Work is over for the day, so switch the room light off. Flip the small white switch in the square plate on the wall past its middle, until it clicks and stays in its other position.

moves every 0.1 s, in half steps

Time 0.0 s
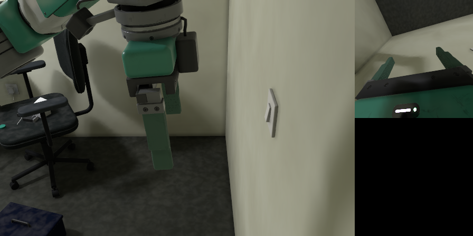C533 R496567343508600497508503600110e430551389

R500500500500500500460
R504504510501490497460e486488508
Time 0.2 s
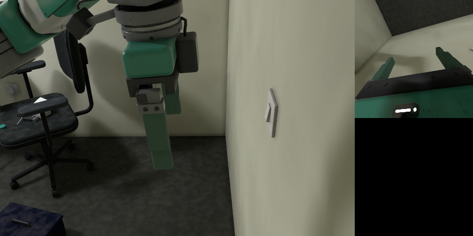C533 R496567343508600497508503600098e430551389

R509510525501474490460e466470521
R514516545503456482460e443454533
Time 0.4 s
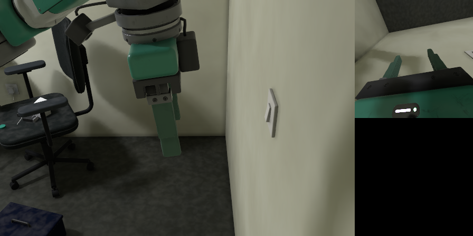C533 R497569347513599499496502600059e427548391

R518522559502442477460e430452536
R521526569498432473460e437474534
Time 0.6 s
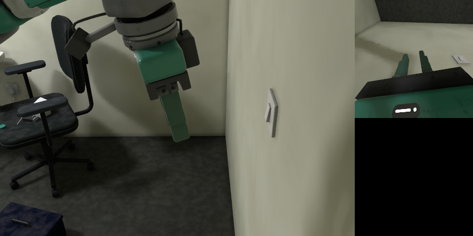C533 R499571353521598503474502596019e420543395

R524526572494430471471e447502533
R524526570489432471500e455518530
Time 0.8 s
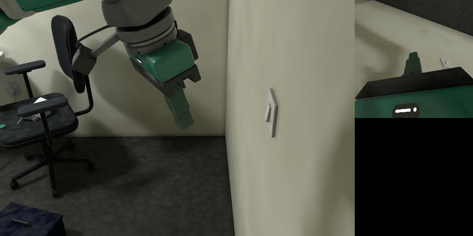C533 R502574361530595507451509587000e414543398

R524528570488432472500
R524528570485434472500e471544525
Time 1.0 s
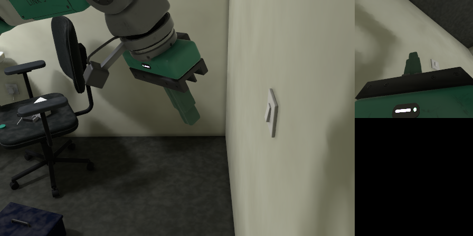C533 R504577368537592511433518572000e410545401

R525528567484436470500e476552522
R527530566479436470500e477550519
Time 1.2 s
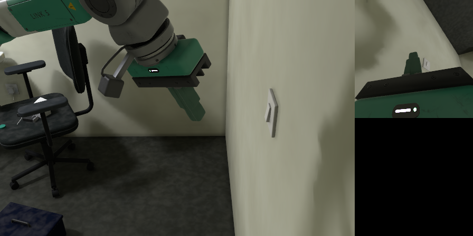C533 R507580375544589514421531553000e408551403

R527530566478436471500
R527528566476438473500
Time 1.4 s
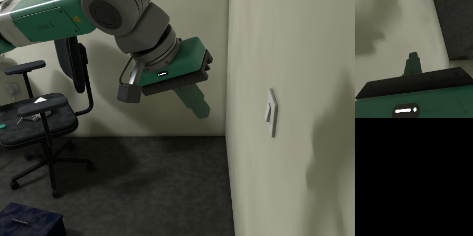C533 R510583382549586517415542531000e406556405

R527530566473440472500
R528530565470442471500
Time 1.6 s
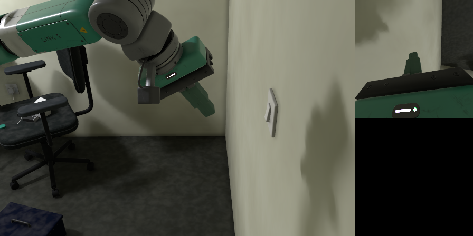C533 R513586389553582519415553507000e404561406

R528530565469442472500e489548505
R530532564467442473500
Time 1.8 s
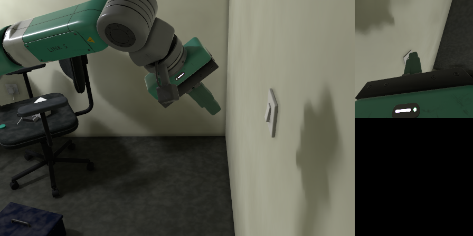C533 R515588394556580521420559489000e403566406

R529532562465444474500
R528532560464446475500
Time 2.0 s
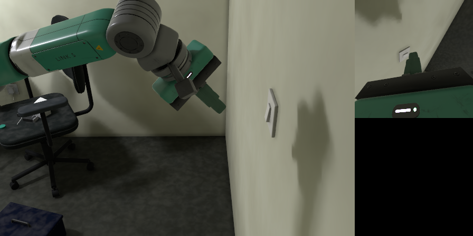C533 R519593402560577523433563460000e403572406

R529532562462446476500
R531534561462448476500
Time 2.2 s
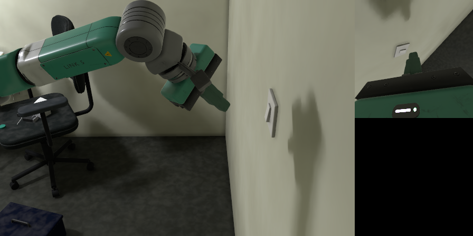C533 R522596409561575524448561440000e404577405

R532534560460448478500e513540487
R528532558461450479500
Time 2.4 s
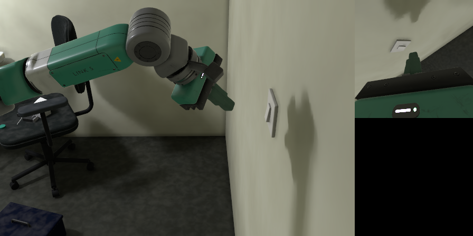C533 R524599413563574524461556427000e405582404

R525528553463454483500
R522526540470462486500
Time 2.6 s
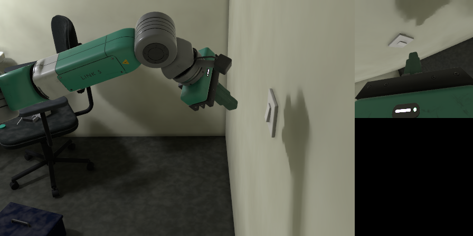C533 R527602420563574525482545413000e407585402

R519520531477470489500
R513512520486482492500
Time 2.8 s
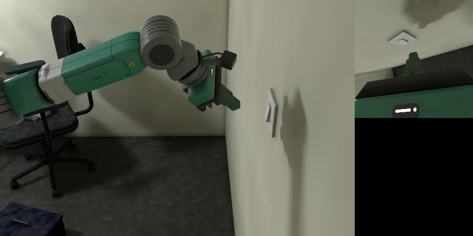C533 R529604423564573525492539408000e409587401

R507506512493490497500
R501504506497496499500
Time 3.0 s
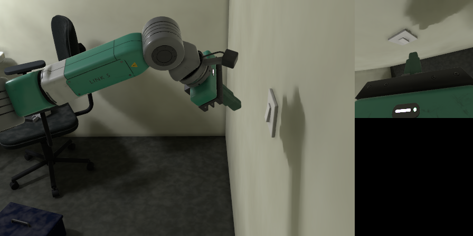C533 R529605424563573525494537407000e410587400

R500500500
hold
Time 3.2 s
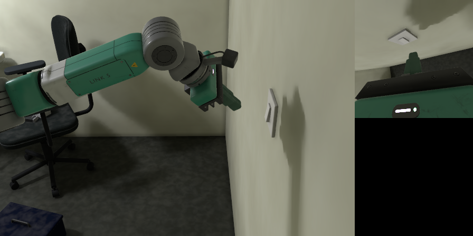C533 R529605424563573525495537407000e410587400

hold
R502502503
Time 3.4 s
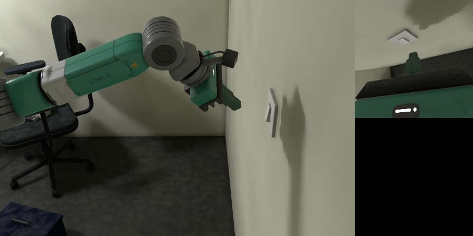C533 R529605424563573525495537407000e410587400

R508518514
R517536527
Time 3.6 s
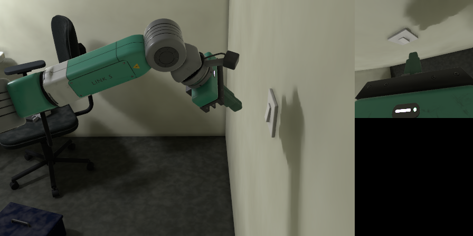C533 R531607426563573525495537407000e410587400

R525554541
R533560550
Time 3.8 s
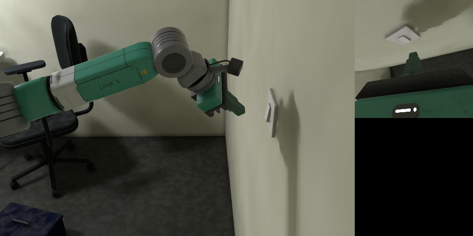C533 R534613431563573525494537407000e413588399

R540558546
R542548538
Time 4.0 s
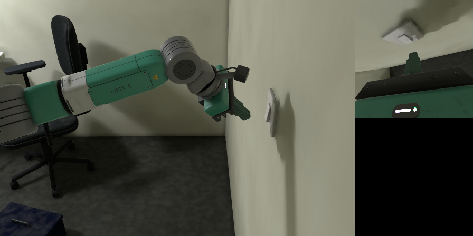C533 R538619435563573525494536407000e418588396

R541532524502498499500
R536518513
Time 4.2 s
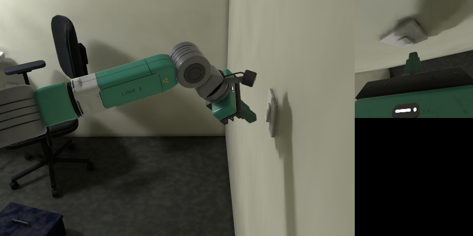C533 R542622438563573525495537407000e423587392

R531506504
R523500500
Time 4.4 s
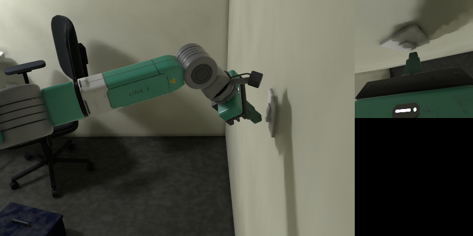C533 R545623438563573525495537407000e427585390

R518500498
R512500500
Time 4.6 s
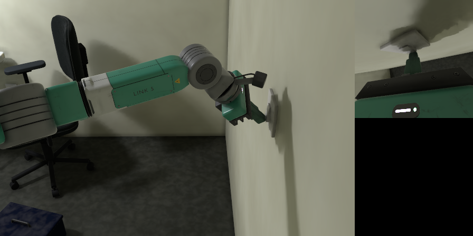C533 R547623438563573526495537407000e430584388

R507498500
hold
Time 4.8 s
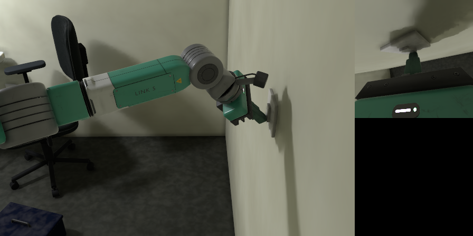C533 R547623438563573526495537407000e431584387

hold
hold
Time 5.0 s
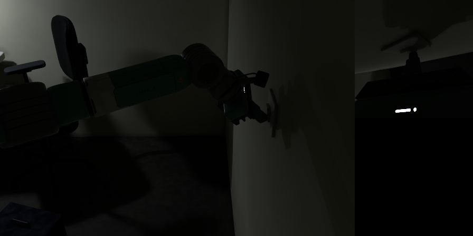C533 R547622438563573526495537407000e431583387

R473500502e461512529
R444494504500500500540
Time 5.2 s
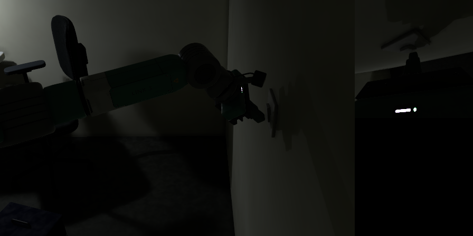C533 R546622438564573526495537407000e429584389

R414484509498500501540
R404466505498500501540
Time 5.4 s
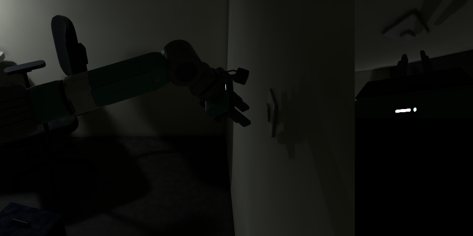C533 R535620438563573526495537407044e419588395

R401452507500500500540
R410442506500502500540
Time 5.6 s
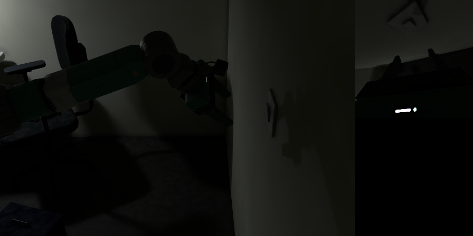C533 R524614439564573527496538407083e408590400

R430444505498502501538e438490529
R453456503
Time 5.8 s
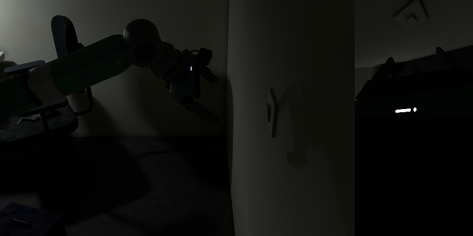C533 R518608440564573526495537407110e401590403

R475476501
hold
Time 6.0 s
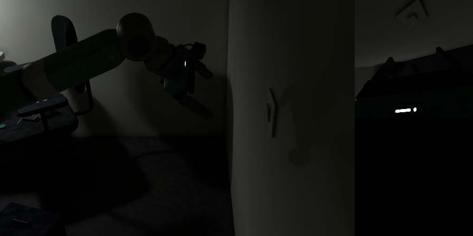C533 R516606439563573526495537407110e399589404

hold
hold
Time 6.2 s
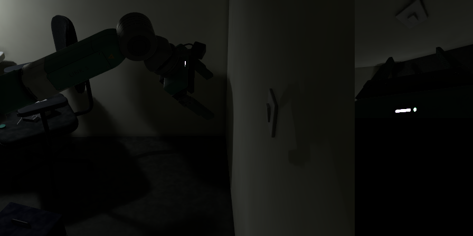C533 R516606440563573526495537407110e399589405

hold
hold
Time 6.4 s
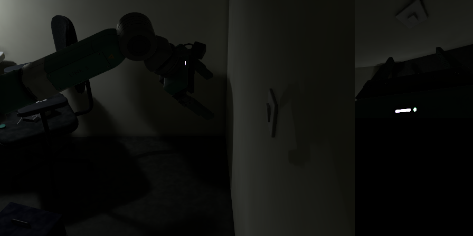C533 R516607440563573525495537407110e399589405

hold
hold
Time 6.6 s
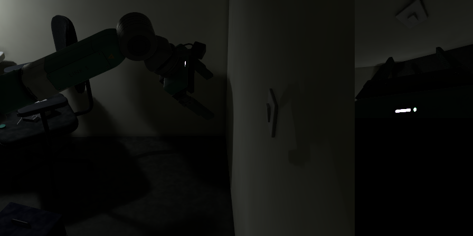C533 R516607440563573525495537407110e399589405

hold
hold
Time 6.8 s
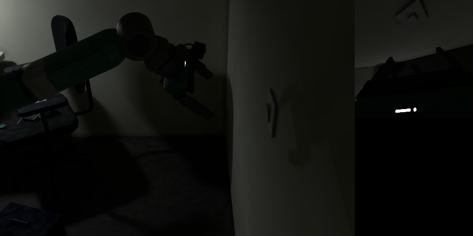C533 R516607440563573525495537407110e399589405

done
